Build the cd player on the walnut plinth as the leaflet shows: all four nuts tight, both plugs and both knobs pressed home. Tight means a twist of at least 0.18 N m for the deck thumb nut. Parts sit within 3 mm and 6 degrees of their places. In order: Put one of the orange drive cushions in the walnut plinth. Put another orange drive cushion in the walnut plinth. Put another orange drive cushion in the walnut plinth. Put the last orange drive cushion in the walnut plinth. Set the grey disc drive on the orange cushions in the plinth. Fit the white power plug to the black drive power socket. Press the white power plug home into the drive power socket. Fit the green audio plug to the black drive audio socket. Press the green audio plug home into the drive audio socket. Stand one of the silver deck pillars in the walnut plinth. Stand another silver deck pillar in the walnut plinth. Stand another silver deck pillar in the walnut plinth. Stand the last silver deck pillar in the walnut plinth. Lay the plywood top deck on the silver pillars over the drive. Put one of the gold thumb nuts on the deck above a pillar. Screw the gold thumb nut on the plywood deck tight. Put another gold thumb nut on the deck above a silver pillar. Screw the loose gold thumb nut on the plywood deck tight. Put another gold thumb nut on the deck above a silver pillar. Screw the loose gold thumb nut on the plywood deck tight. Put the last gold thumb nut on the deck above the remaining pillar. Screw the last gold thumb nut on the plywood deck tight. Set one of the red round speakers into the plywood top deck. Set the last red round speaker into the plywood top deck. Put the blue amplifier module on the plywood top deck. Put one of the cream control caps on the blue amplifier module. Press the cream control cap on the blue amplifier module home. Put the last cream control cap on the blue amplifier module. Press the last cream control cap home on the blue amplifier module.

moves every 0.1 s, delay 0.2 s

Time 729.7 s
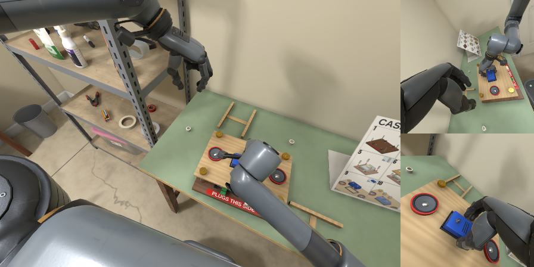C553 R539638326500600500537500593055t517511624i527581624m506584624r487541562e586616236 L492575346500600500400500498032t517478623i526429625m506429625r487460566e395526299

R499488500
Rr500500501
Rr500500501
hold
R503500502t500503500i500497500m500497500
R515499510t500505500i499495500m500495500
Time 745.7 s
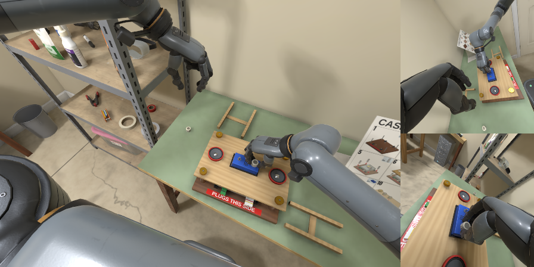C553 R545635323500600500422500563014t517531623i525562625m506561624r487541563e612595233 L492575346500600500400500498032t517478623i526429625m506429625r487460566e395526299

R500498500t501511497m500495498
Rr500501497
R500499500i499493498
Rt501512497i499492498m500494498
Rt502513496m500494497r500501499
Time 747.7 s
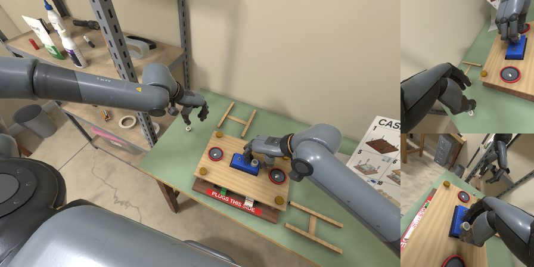C553 R545634323500600500422500563028t516525623i526569625m506569624r487540565e612595234 L494627360499600500415499447034t517479623i526428625m506427625r487460566e399545310

R530465495499491500500 L492551503500481500500
R537467493 L492541505501481500500e504535496
R539468492 L492531508501481500500
R539470491500503500500 L492518511501480500500
R538470491500506500500 L492510513501480500500
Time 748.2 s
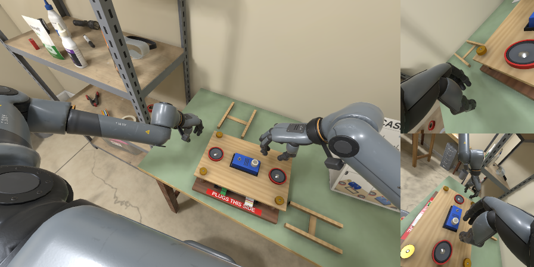C553 R556616321500600500417500556027t516525623i525569625m506569624r487540566e619584232 L490654362500600499436499423034t517479623i526428625m506427625r487460566e401566310

R533475491500507500500 L493503516501481500500
R526481492499505500500 L493499518500481500500
R515490495499503500500 L494495519500481500500
R505497499 L494492519500481500500
L495490520500482500500
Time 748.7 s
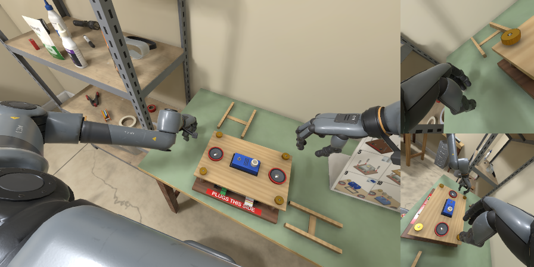C553 R575602317500600500422500563027t516525623i525569625m506569624r487540566e624574221 L486659370500600500468500405034t517479623i526428625m506427625r487460566e404574310

L495490519500483501500e510500508
R500500500 L497494512500489501500
hold
L500500500
hold
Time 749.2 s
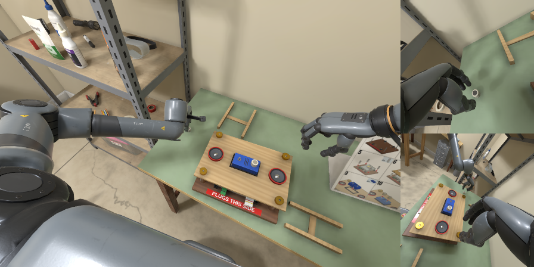C553 R576602316500600500423500563027t516525623i525569625m506569624r487540566e624573220 L484655379500600500498500400034t517479623i526428625m506427625r487460566e408576312

L500500500
hold
L501502501
L503512504
L504523507
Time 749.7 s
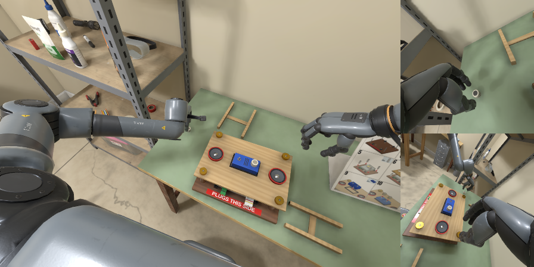C553 R576602316500600500423500563027t516525623i525569625m506569624r487540566e624573220 L484655380500600500499500400034t517479623i526428625m506427625r487460566e409576312

L502526505
L501523502
L500513500
hold
L500502499500500500500
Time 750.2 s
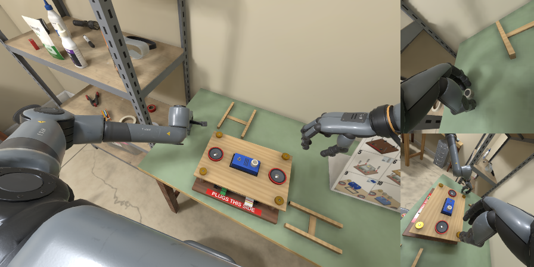C553 R576602316500600500423500563027t516525623i525569625m506569624r487540566e624573220 L485665382500600500499500400034t517479623i526429624m506427625r487460566e413582313

Li500499500
Lt500498500i500502500m500503500
L500500500t500495500i500504500m500505500
L500499500
L500499500i500505500m500505500
Lt500497500i500505500m500505500
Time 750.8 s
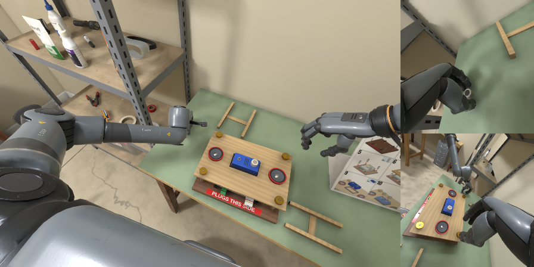C553 R576602316500600500423500563027t516525623i525569625m506569624r487540566e624573221 L485665382500600500499500400029t517476623i526430625m506430625r487460566e413582313

Lt500497500i500504500m500505500
Lt500497500i500505500m500505500
Lt500497500i500505500m500505500
L500500500t500496500i500505500m500505500
Lt500501500i500505500m500503500
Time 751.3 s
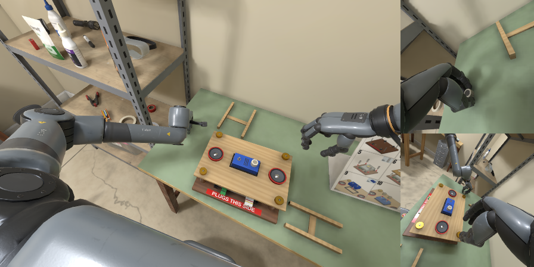C553 R576602316500600500423500563027t516525623i525569625m506569624r487540566e624573220 L485665382500600500499500400018t517472623i525437625m506437625r487460566e413582313

Lt500496499i500501499m500502499
Lt501490498i500503499m500503498r500499498
Lt501485496i500504498m500505497r500500497
hold
Li499507498m500507498r500500497
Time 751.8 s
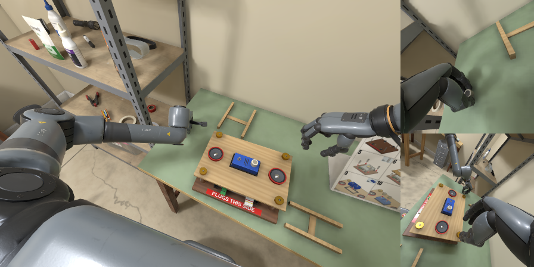C553 R576602316500600500423500563027t516525623i525569625m506569624r487540566e624573220 L485665382500600500499500400015t517471624i525439625m506440625r487460565e413582313

L501498499t501488497r500500497
L503484496i499508498e496490503
L507468492500501500500m500507497r500500497
L515461484500503500500
L524462475500504500500
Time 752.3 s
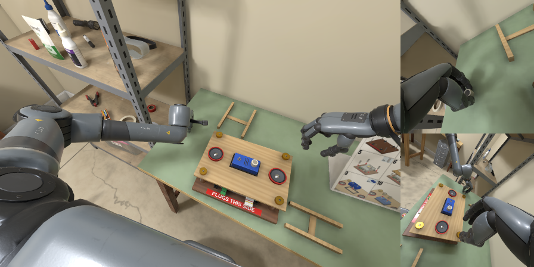C553 R576602316500600500423500563027t516525623i525569625m506569624r487540566e624573220 L486660381500600500498500400013t517470623i525439625m506440625r487460561e412580313

L528464470500505500500i500506498m500506497r500499498
L529466469500505500500e503491506
L530469467500506500500e508493508
L530473465499507501500r500499499e510497508
L531478462499507501500e513501508
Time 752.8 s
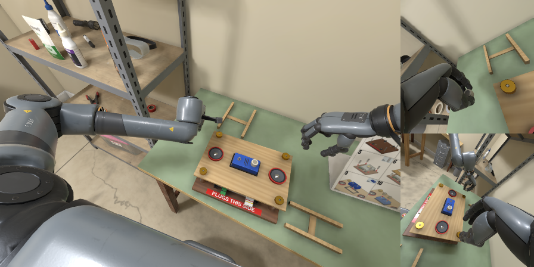C553 R576601316500600500423500563027t516525623i525569625m506569624r487540566e624573221 L499640367500600501490501400013t517470623i525440625m506441624r487459558e411574315

L532484459500508500500
L532491457500509500500
L532495456499509500500
L531495456499507500500e526512507
L531493457500506500500e529511507
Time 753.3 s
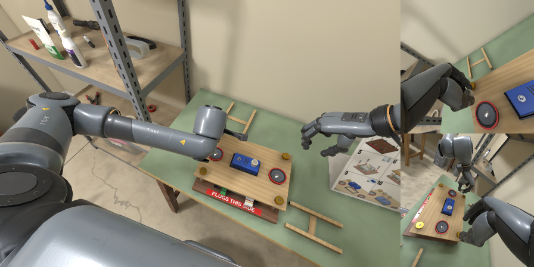C553 R576601316500600500423500563027t516525623i525569625m506569624r487540566e624573221 L517632345500600501475500403013t517470623i525440625m506441624r487458557e418576319

L528492463500505500500e529510506
L523493470500504500500
L513496483
L504499494
hold
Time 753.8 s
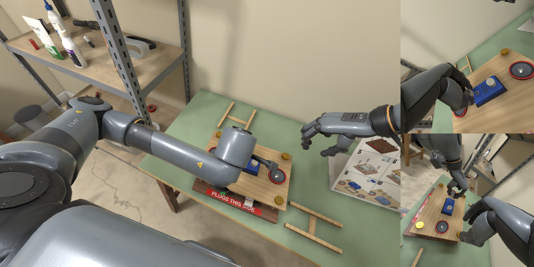C553 R576602316500600500423500563027t516525623i525569625m506569624r487540566e624573221 L531628325500600501466500406013t517470623i525440625m506441624r487458557e433582322

hold
hold
hold
L504506504500500498500
L508511507500500496500
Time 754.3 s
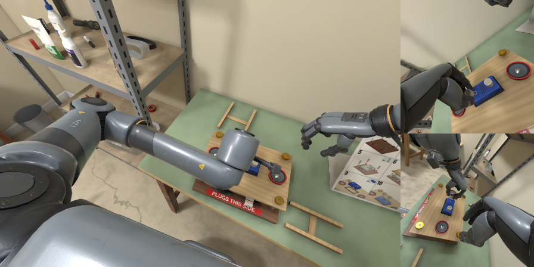C553 R576601316500600500423500563027t516525623i525569625m506569624r487540566e624573220 L532628325500600500466500406013t517470623i525440625m506441624r487458557e434583322

L505511506
L501508504
L499506503
L499505502
L499504501
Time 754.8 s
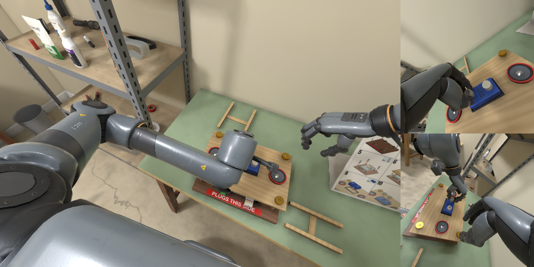C553 R576602316500600500423500563027t516525623i525569625m506569624r487540566e624573220 L534633327503600500466501406013t517470623i525440625m506441624r487458557e434584321

hold
L500501500
hold
hold
Lt502486496m500505498r500499499
L500501500
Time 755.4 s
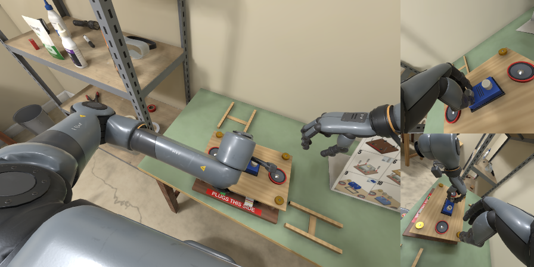C553 R576602316500600500423500563027t516525623i525569625m506569624r487540566e624573220 L533634328503600500466501406013t517470623i525440625m506441624r487458557e434585321

L500503500
L500505499
L500504499
L500502500
hold
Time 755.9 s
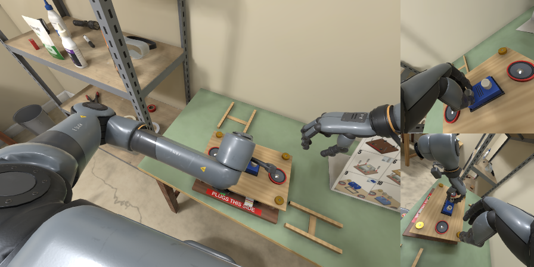C553 R576601316500600500423500563027t516525623i525569625m506569624r487540566e624573220 L534636328503600501466502406013t517470623i525439625m506440625r486457556e434586320

hold
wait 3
L500501500500500502500t501494498i500503499m500503499
L500500500500500503500t500501500i500501500m500501500
Li500499500m500499500
L500500500499500501500t500501500i500498500m500498500
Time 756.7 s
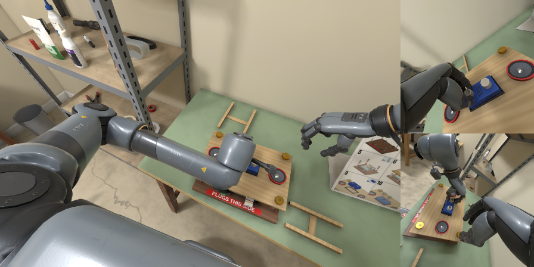C553 R576601316500600500423500563027t516525623i525569625m506569624r487540566e625573221 L534636328502600501466501406014t517470623i525439625m506440625r486457556e434586321

L500499500t500501500i500497500m500497500
Lt500502500i500497500m500497500
Lt500505500i501494500m500493500r500502504
L500498500t500504500r500503506
L500491500t500501500r500502507e501494503
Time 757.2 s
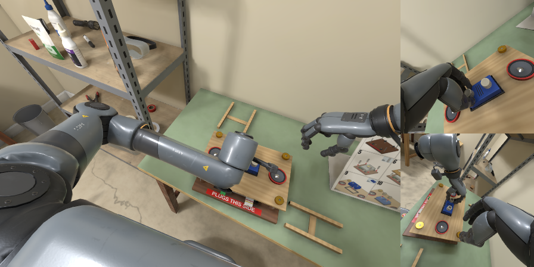C553 R576601316500600500423500563027t516525623i525569625m506569624r487540566e624573220 L533635328500600500466500406020t517473623i525436625m506437625r486457556e435585321

L500486500i500499500r500501506
L500489500t500499500r500500504
Lr500500503
hold
hold
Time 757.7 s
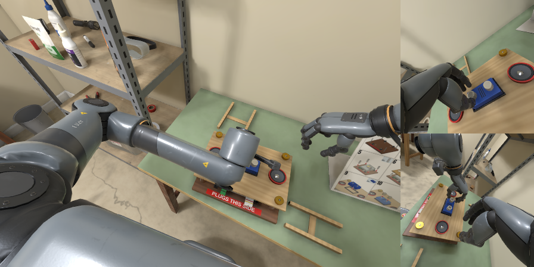C553 R576602316500600500423500563027t516525623i525569625m506569624r487540566e624573220 L534631328500600500466500406027t517475623i526431625m506431625r487460565e435583322

hold
L500499499t500498500i500503500m500503500
L500499498t500495500i499505500m500506500
Li499505500
Li499506500m500506500
Lt500496500i499506500m500506500
Li499506500m500506500
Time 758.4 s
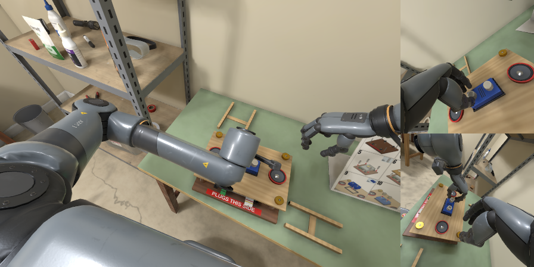C553 R576602316500600500423500563027t516525623i525569625m506569624r487540566e624573220 L534631327500600500466500406019t517471623i525435625m506436625r487460566e435583322

Lt500496500i499506500m500506500
Lt499496500i499506499m500506499
L500501500t499496500i499506499m500506499
L500502500t500496500i500505500
L500503500t500496500
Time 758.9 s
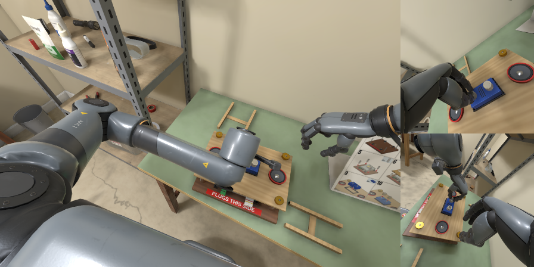C553 R576602316500600500423500563027t516525623i525569625m506569624r487540566e624573220 L534631327500600500466500406005t517466623i524444625m506445625r487460566e435583322

L500504500t500496500
L500507500t500495500
L500511500t500499499
L499514500t502484494i499507497m500506497r500500499
L499517500t502482493i499509497m500507497r500500498
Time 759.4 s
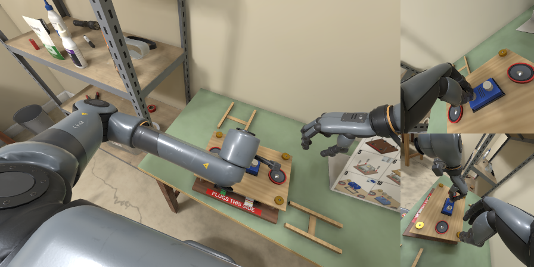C553 R576602316500600500423500563027t516525623i525569625m506569624r487540566e625573221 L534632328501600500466501406000t516462624i524450625m506449624r487460566e436584322

L499518500t503481493r500500497
Lt503479492i499509496m500505498r500500497
Lt503479492
Lt503478491i499509496m500504497r500499498
R502501502 L499516499
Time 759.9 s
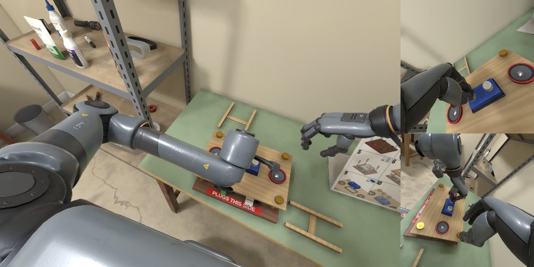C553 R576601316500600500423500563027t516525623i525569625m506569624r487540566e625573222 L535633329502600501466502406000t516462624i524452624m506454622r487460564e436585322

L500508499t503485495i500502499m500497500r500500501
L500500500t502501499i501488501m500485503r500501503
L500497500t501514500i502481502m500479503r500501505
L499497499t501516500i502481501m500480502e500496502
R499499500 L498497497t500514501i501487500
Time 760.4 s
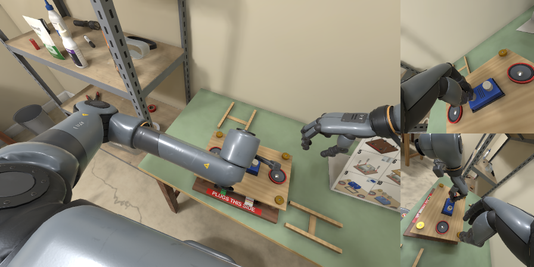C553 R576602316500600500423500563027t516525623i525569625m506569624r487540566e625573221 L534632328501600500466500406000t516460623i524450624m506450622r487459563e436584322

L498498498
L499500500
hold
hold
L500502500
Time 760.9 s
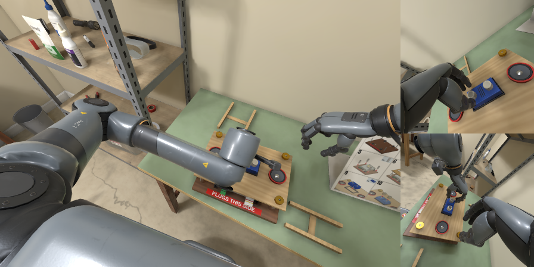C553 R576601316500600500423500563027t516525623i525569625m506569624r487540566e625573221 L534631327500600500466500406030t517477624i526431625m506430624r487460567e435583322

L500506500
L500509499
L500508499
L500506500
L500504500
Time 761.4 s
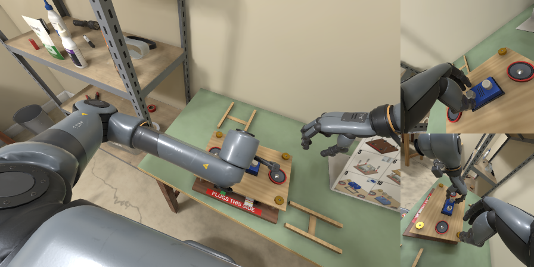C553 R576601316500600500423500563027t516525623i525569625m506569624r487540566e624573221 L534633328500600500466500406030t517477624i526430625m506430624r487460567e435584322

hold
hold
hold
Lt500493500i499506500m500505500
L500501500
Li499506500
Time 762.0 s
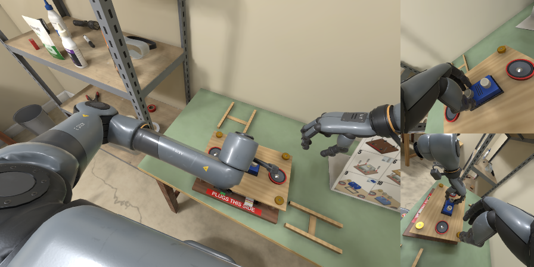C553 R576601316500600500423500563027t516525623i525569625m506569624r487540566e624573221 L534635327500600500466500406030t517477624i526430625m506430624r487460567e435585321

Lt500495500i499507500m500505500
Lt500495500i499507500m500505500
Lt500500499i500502499m500505500
Lt500496499i500504499m500501500
Lt501491497i500505498m500502498r500500498
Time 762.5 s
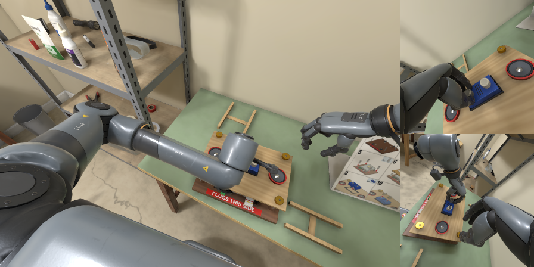C553 R576601316500600500423500563027t516525623i525569625m506569624r487540566e624573220 L534635327500600500466500406016t517470624i525438626m506437625r487460567e435585321

Lt501486496i499507498m500503498r500500497
Lt501489497
L500499500r500500497
L500497500r500500497
L500495500
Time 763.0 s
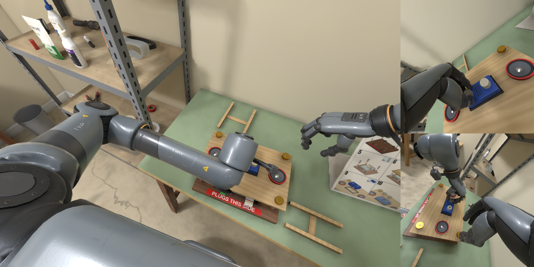C553 R576601316500600500423500563027t516525623i525569625m506569624r487540566e624573220 L534636327500600500466500406014t517469623i525439625m506437624r487460564e435585321

L499496500t501489497r500500497
L499498500m500504498
Lr500500497
Lt502488497i499508498m500505498r500499497
Lt502487496
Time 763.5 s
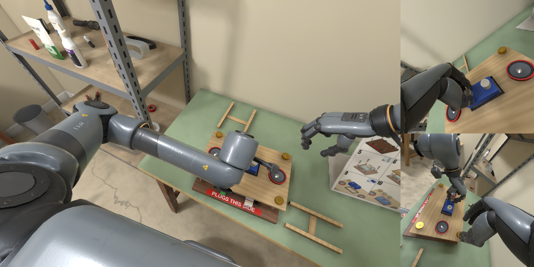C553 R576601316500600500423500563027t516525623i525569625m506569624r487540566e624573220 L533634327500600500466500406014t516469623i525439625m506437624r487460560e435585321

hold
L500500500t501490498i500506498m500504499
L500502500t500497499i500502499m500501499
L500503500t500501500i500499500m500499500r500500501
L500504500t500501500i500498500
L500504500t500502500i500498500m500498500
